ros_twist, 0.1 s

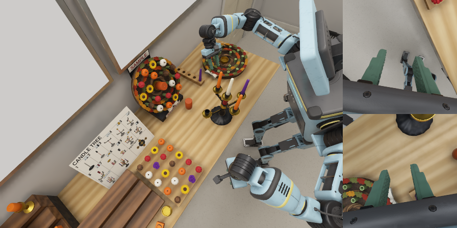R 497 -291 262, -23 40 -89, 86 50 0, 35. L 519 361 270, 0 0 -100, 10 -99 0, 44. Base. Camera 698 472 1113, 8 -46 -88, -99 3 -11

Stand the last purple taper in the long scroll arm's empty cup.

right_twist: {linear: {x: 0.160, y: -0.166, z: -0.138}, angular: {x: 0.10, y: 0.03, z: -0.95}}
right_gripper: {position: 0.037}
left_twist: {linear: {x: 0.000, y: 0.000, z: 0.000}, angular: {x: 0.00, y: 0.00, z: 0.00}}
left_gripper: {position: 0.045}
cmd_vel: {linear: {x: 0.000, y: 0.000}, angular: {z: 0.00}}
